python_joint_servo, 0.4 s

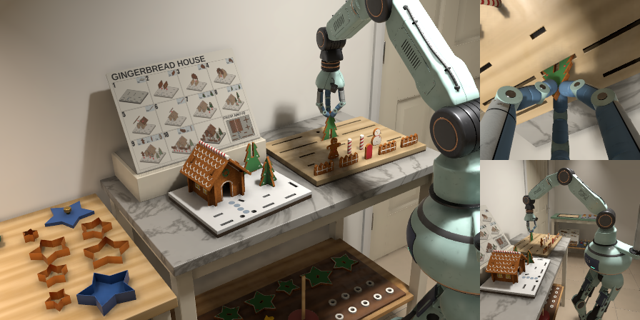R joints 51 38 82 6 56 -41, 362 -448 976, 0 0 -100, 98 -22 0, 4, tips 0 -12 146, 7 4 146, -8 5 147. Torso joints 289. Camera 101 1226 1628, 30 -85 -44, -95 -31 -5
arm.servo_j([0.882, 0.658, 1.424, 0.113, 0.980, -0.719])
arm.gripper.move(0.004)
arm.move_thumb(0.000, -0.012, 0.146)
arm.move_index(0.007, 0.004, 0.146)
arm.move_middle(-0.008, 0.005, 0.147)
torso.move(0.289)

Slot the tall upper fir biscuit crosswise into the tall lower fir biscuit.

arm.servo_j([0.886, 0.625, 1.402, 0.109, 1.036, -0.716])
arm.gripper.move(0.000)
arm.move_thumb(0.000, -0.005, 0.144)
arm.move_index(0.000, 0.000, 0.142)
arm.move_middle(0.001, -0.002, 0.142)
